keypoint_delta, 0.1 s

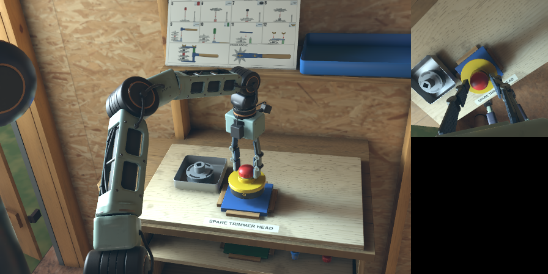R 59 799 1119, 0 100 0, 80 0 -60, 58. Camera 940, -4 52 85, 100 8 0

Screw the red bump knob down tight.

R499500499493500488510500515
